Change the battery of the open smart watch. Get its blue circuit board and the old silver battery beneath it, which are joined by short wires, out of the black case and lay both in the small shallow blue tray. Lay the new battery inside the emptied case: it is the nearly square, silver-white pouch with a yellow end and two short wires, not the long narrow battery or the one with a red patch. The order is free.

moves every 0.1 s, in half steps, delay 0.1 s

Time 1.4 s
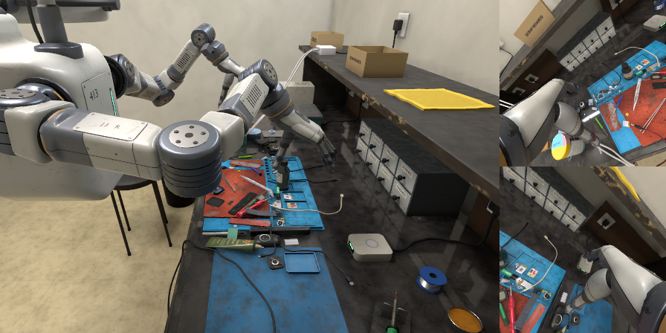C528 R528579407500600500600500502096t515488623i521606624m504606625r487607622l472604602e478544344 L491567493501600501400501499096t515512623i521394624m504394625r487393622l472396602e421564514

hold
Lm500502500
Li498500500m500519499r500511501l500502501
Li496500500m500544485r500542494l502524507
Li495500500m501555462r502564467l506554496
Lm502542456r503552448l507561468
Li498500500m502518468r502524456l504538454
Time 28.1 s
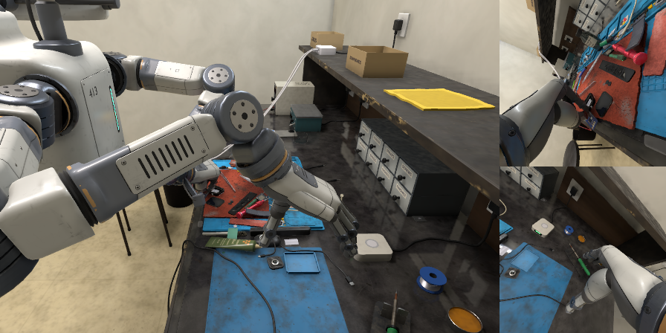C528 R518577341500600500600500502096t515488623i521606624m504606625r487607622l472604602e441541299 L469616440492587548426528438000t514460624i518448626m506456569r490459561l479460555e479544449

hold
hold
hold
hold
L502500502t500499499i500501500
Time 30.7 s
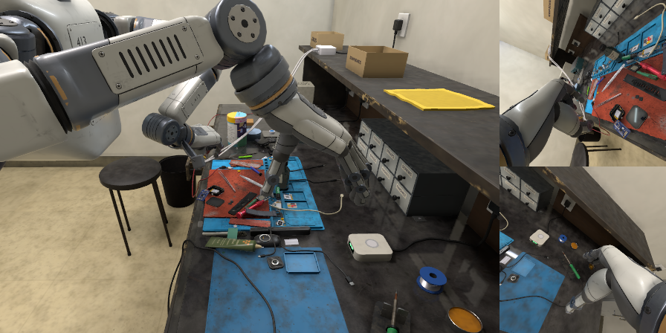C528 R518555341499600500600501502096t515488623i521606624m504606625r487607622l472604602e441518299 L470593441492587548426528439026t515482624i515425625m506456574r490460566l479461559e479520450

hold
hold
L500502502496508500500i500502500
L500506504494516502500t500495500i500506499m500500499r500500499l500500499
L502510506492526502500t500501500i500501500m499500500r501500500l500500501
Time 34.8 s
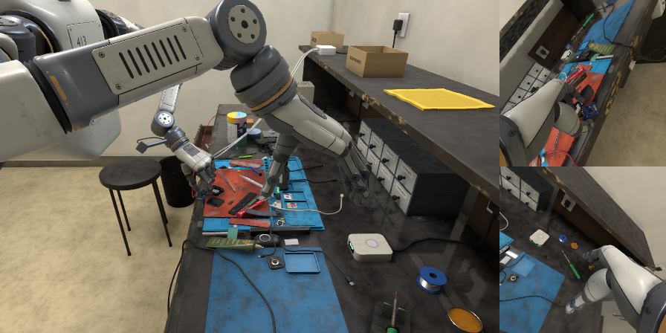C528 R518555341500600500600500502096t515488623i521606624m504606625r487607622l472604602e441518299 L465618442521598498420518557024t515480624i515426625m506457575r490460566l478461560e439534512

L500512500e494510500
L500510500e494508500
L500500500
hold
hold
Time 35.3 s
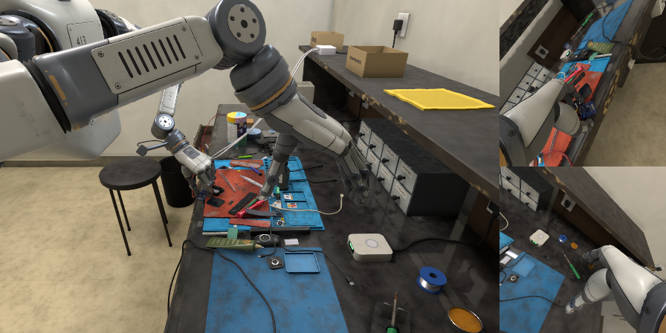C528 R518554341500600500600500502096t515488623i521606624m504606625r487607622l472604602e441518299 L465619442521598498420518557024t515480624i515426625m506457575r490460566l478461560e437535512

hold
hold
hold
hold
hold
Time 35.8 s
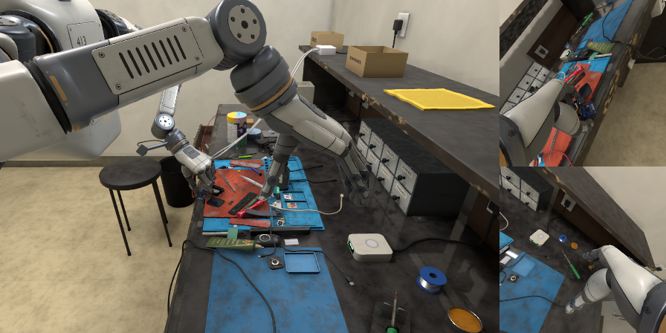C528 R518554341500600500600500502096t515488623i521606624m504606625r487607622l472604602e441518299 L465619442521598498420518557024t515480624i515426625m506457575r490460566l478461560e437535512

hold
hold
hold
Li500499500
hold
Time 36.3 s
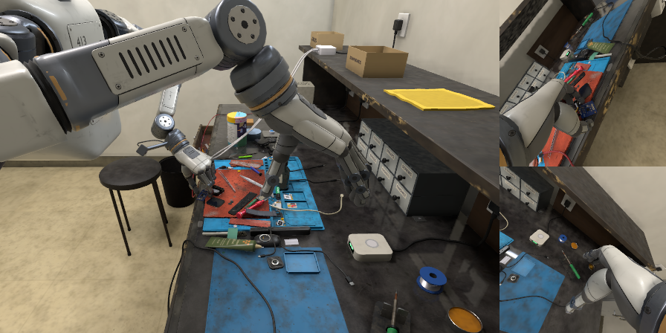C528 R518554341500600500600500502096t515488623i521606624m504606625r487607622l472604602e441518299 L465619442521598498420518557024t515480624i515426625m506457575r490460566l478461560e437535512

L500500502498502498500
L500498502494504494500
L498498502
Li500501500
L500498500
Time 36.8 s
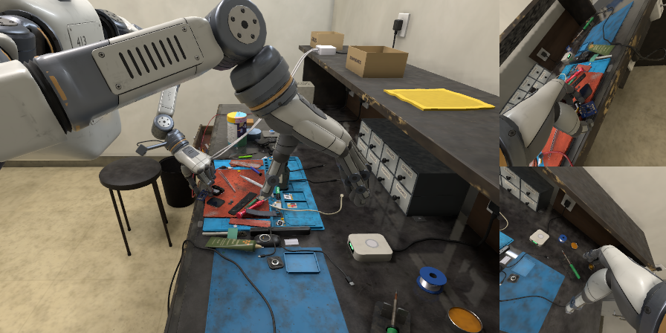C528 R518554341500600500600500502096t515488623i521606624m504606625r487607622l472604602e441518299 L465619443523597495422522558024t515480624i515425625m506456575r490460566l478461560e436535513

hold
Lt500498500i500502500
Lt500496500i500505500
Lt500496500e490504504
Lt500496500i500505500
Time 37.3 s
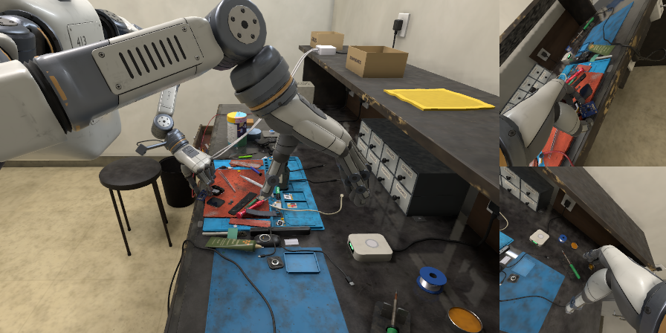C528 R518555341500600500600500502096t515488623i521606624m504606625r487607622l472604602e441518299 L465619443523597496422522558019t515477624i515429625m506456575r490460566l478461560e435535513

Lt500497500i500504500
Lt500497500
Li500503499m500500499r500500499l501500499
Lt500497499i500504499m500500497r500500497l501500497
Lt500496499i500505499
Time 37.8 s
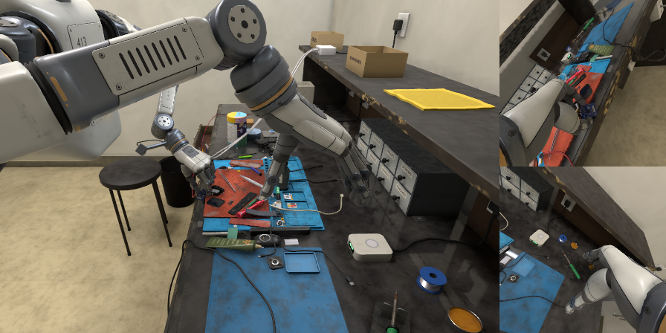C528 R518554341500600500600500502096t515488623i521606624m504606625r487607622l472604602e441518299 L465619443523597495422522558016t515475624i515432625m506456574r490460565l479461559e434535513

Lm500500497r500500497l500500497
Lm500500497r500499498
Lm500500497r500499498l500499498
Lr500499498
hold
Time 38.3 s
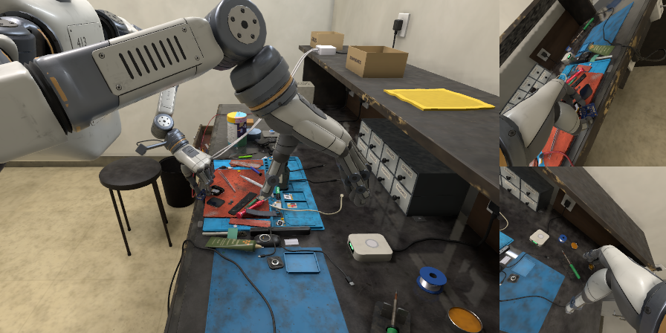C528 R518554341500600500600500502096t515488623i521606624m504606625r487607622l472604602e441518299 L465619443523597495422522558015t515475624i515433625m506456569r490459562l479460556e434535513

hold
hold
L504490500
L510478502498500500500
L516472502496500502500t500497500m500500499l500500499e480482511
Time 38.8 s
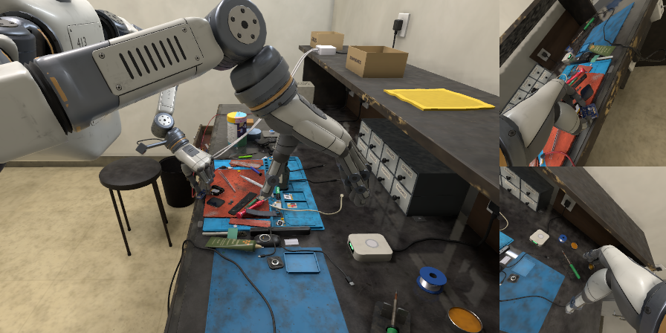C528 R518554341500600500600500502096t515488623i521606624m504606625r487607622l472604602e441518299 L466616443523597495422522558011t515472623i515436625m507456569r490459561l479460555e433533514

L518470502494498506500
L518470502494498510500t500503501i500497501m500500506r500501505l500501505
L518476502494498508500t500502501m500500503r500500503l500501503
L510488500r500500502
Lm500500502r500500502l500500502
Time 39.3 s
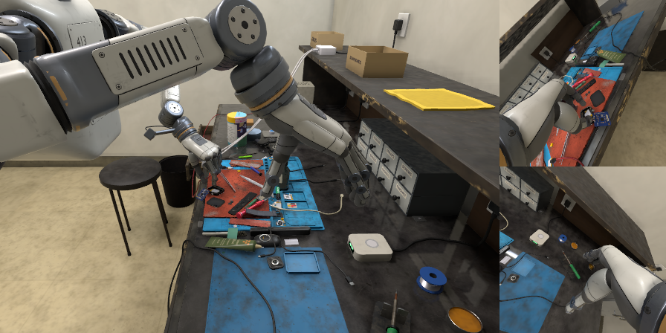C528 R518554341500600500600500502096t515488623i521606624m504606625r487607622l472604602e441518299 L470610443518598491420520556013t515473624i516433626m507457571r490459564l478461558e430528516

hold
L500500500
Lt499502500i499497500
Lt500512502i499488502
Lt499525502i499477502
Lt500530499i499475500
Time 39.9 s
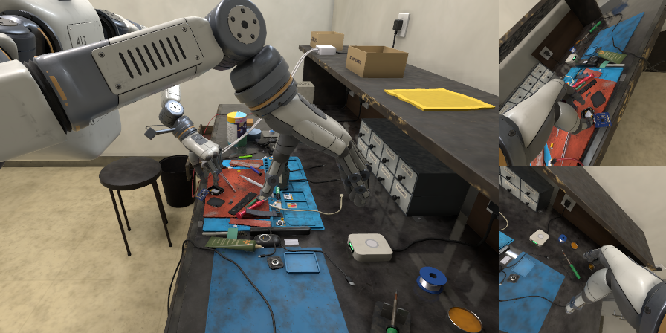C528 R518554341500600500600500502096t515488623i521606624m504606625r487607622l472604602e441518299 L470610443518598491420520556023t515479626i515426627m507457574r490460566l478461560e430528516

Lt501527497i501479498
Lt501517496i501483496
Lt500509498
hold
hold
hold
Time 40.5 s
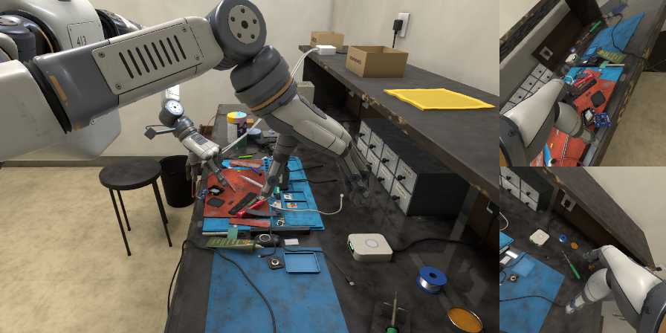C528 R518554341500600500600500502096t515488623i521606624m504606625r487607622l472604602e441518299 L470610443518598491420520556070t515512623i515397625m507457574r490460566l478461560e430528516

Lt500491502i500510501
Lt500489502i500512501
Lt500487501i500512500
Lt500490497i500509491
Lt500491493i500510485
Lt500490487i501510484
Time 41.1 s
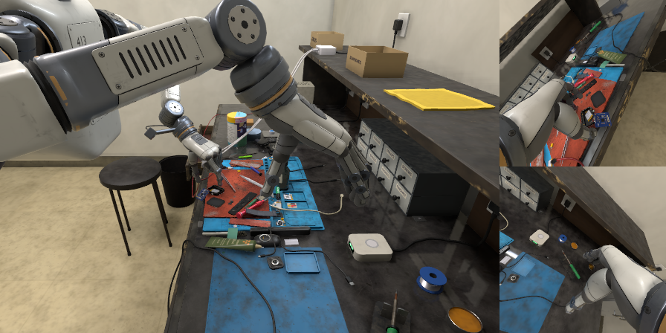C528 R518554341500600500600500502096t515488623i521606624m504606625r487607622l472604602e441518299 L470610443518598491420520556043t515495622i515417618m507457574r490460566l478461560e430528516

Lt501490485i501509490
Lt501490488i500504496
Lt500495494i500503499
Lt500497498
Lt500498499i500502499
Li500501500
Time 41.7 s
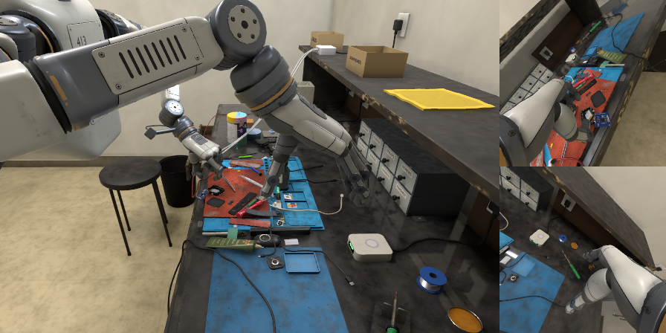C528 R518554341500600500600500502096t515488623i521606624m504606625r487607622l472604602e441518299 L470610443518598491420520556025t516481607i516426608m507457574r490460566l478461560e430528516

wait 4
L498502500502502500500
L496504500508504496500
L494506498514508492500
L490510496520514489500
L488512496526516487500
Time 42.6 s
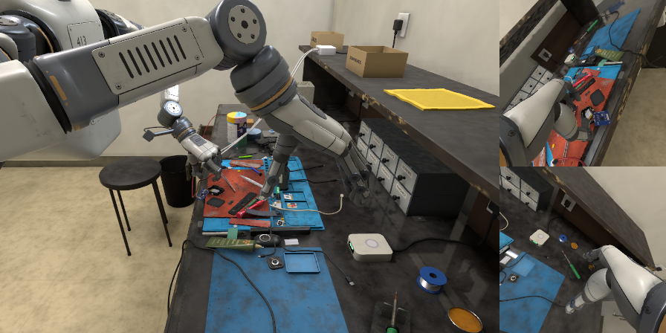C528 R518554341500600500600500502096t515488623i521606624m504606625r487607622l472604602e441518299 L469611443522598497423519561024t516480606i516426608m507457574r490460566l478461560e432530515

L488514496526516487500e510524490
L490512498522514489500
L494510500518510492500
L496512498512506494500
L498518500
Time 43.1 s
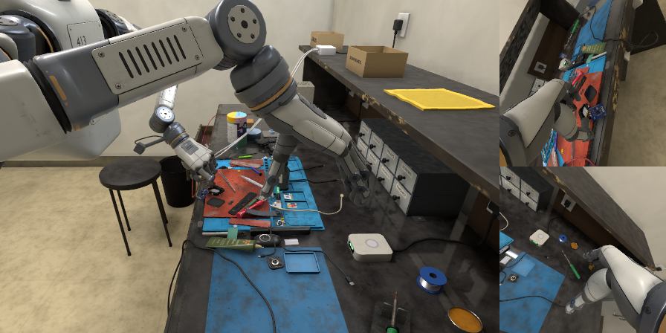C528 R518554341500600500600500502096t515488623i521606624m504606625r487607622l472604602e441518299 L467614443532594514433512573024t516480606i516426608m507457574r490460566l478461560e435535512

L498518500
L500510500
hold
hold
hold
L498504500
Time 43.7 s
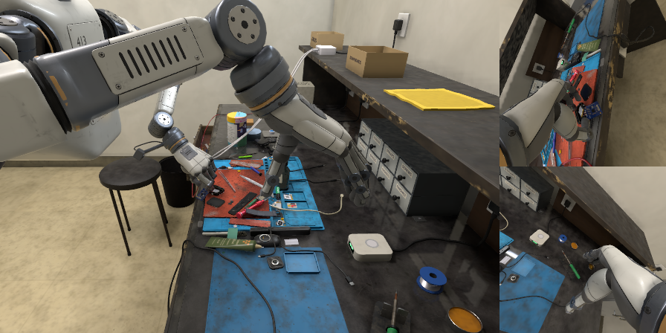C528 R518554341500600500600500502096t515488623i521606624m504606625r487607622l472604602e441518299 L467617443533593515433512573024t516480606i516426608m507457574r490460566l478461560e436537512

L498508500
L498510500
L498510500
L498510500
L498510498
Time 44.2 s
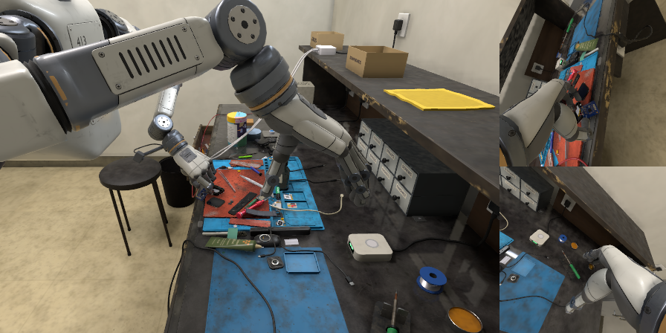C528 R518554341500600500600500502096t515488623i521606624m504606625r487607622l472604602e441518299 L466620443533593515433512573024t516480606i516426608m507457574r490460566l478461560e436539511

L498510498
L498510500
L500510502
L500510500
L500510500
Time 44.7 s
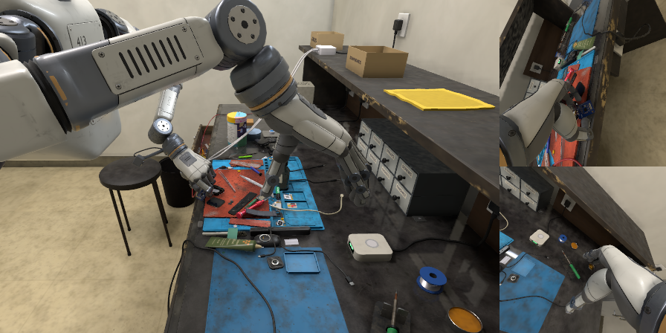C528 R518554341500600500600500502096t515488623i521606624m504606625r487607622l472604602e441518299 L466622443533593515433512573024t516480606i516426608m507457574r490460566l478461560e436540510

L500510500
L500500500i500499500
hold
L500500500500500500500
L500500500
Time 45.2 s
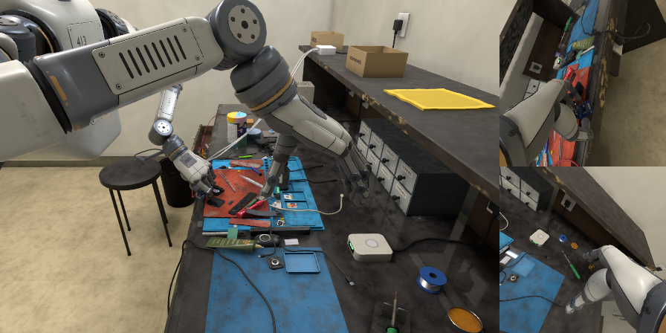C528 R518554341500600500600500502096t515488623i521606624m504606625r487607622l472604602e441518299 L466623443533593515433512573024t516480606i516426608m507457574r490460566l478461560e436541510

hold
hold
hold
hold
hold
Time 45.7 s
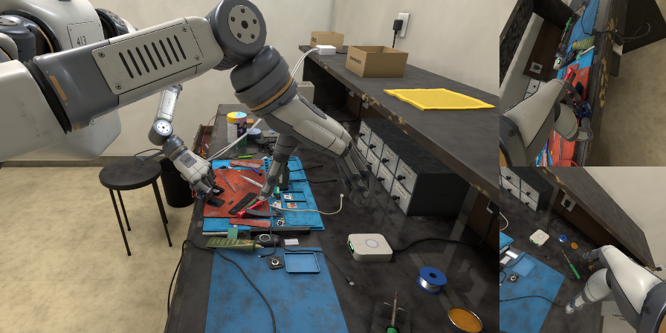C528 R518554341500600500600500502096t515488623i521606624m504606625r487607622l472604602e441518299 L466623443533593515433512573024t516480606i516425608m507457574r490460566l478461560e436541510

hold
hold
L498498500t501491500i501509500
L498496500t501489500i501512500
Li501511500
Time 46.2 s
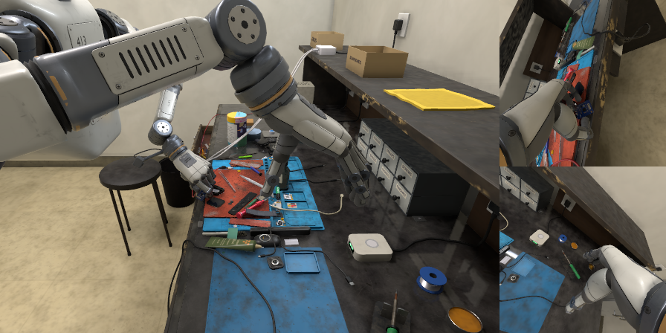C528 R518554341500600500600500502096t515488623i521606624m504606625r487607622l472604602e441518299 L466622443533593515433512573015t517474606i517432608m507457574r490460566l478461560e436540510

Li500502500
L500500500t500505499i500500499r500500499l501500499
Lt500503499i501502498m500500497r500500497l501500497
Lt500500499i501505499
Lm500500497r500500497l501500497
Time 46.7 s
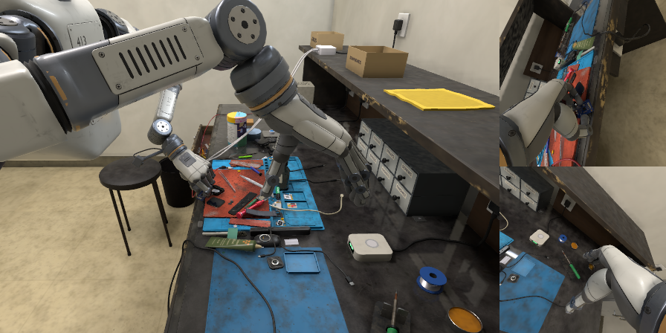C528 R518554341500600500600500502096t515488623i521606624m504606625r487607622l472604602e441518299 L466622443533593515433512573012t517474606i518437607m507457572r490460564l479461558e436540510

Lt500497500i499501501m500500503r500500502l500500502
Lt500496501i499499501
Lt500499500i500501500m500500502
Lt500498499i500503499m500500498r499499498l500499498
Lm500500497r500500497
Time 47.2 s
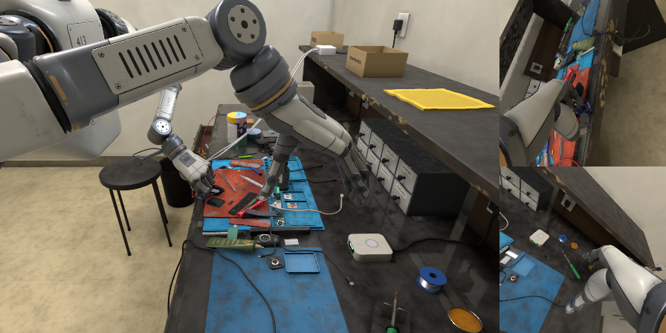C528 R518554341500600500600500502096t515488623i521606624m504606625r487607622l472604602e441518299 L466622443533593515433512573007t517471606i518440607m507457573r490460565l479461559e436540510

L500500500t501497499m500500497
Lm500500497r500500497l500500498
Lt500499501i499496501m499500502r500500502l500501503
Ll500501503
L500498500t499511501i498487501r500499503
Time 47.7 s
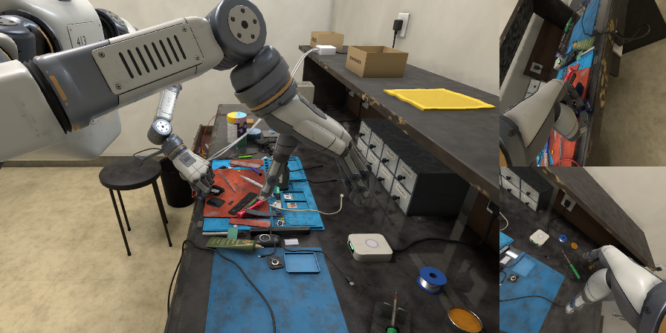C528 R518554341500600500600500502096t515488623i521606624m504606625r487607622l472604602e441518299 L466622443533593515433512573004t518468606i518440607m506457571r490460563l479461558e436540510

L500494500t499512501i498486501m500500502r500500502
L500494500t499510500m500499502
L500496500t499505500
Lt500502500i500499500
hold
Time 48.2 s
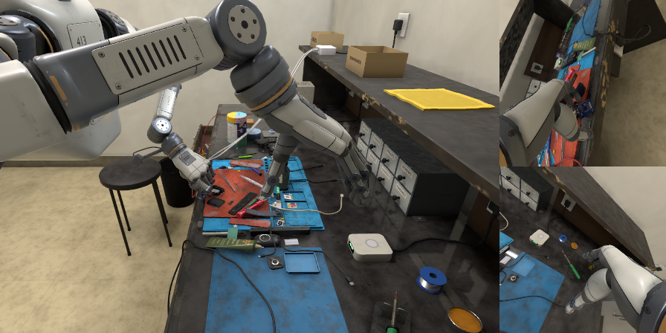C528 R518554341500600500600500502096t515488623i521606624m504606625r487607622l472604602e441518299 L466621443533593515433512573025t517481607i516425608m506456575r490460566l478461559e436540510

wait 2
L502500500
L504502500502498498500
L506502498502494496500
L506504498502494494500
L506504500
